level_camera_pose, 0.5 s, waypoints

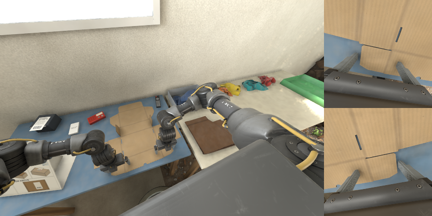R 20 706 283, -3 100 -1, 93 4 36, 110. L -257 706 177, 3 100 1, 93 -4 35, 110. Base. Camera 1521, 0 74 68, 100 0 0
R505677321497600499593504536110 L436677294503600501593496535110 B500500500

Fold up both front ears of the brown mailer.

R497663318484599494592517535110 L444663297516598506592483535110
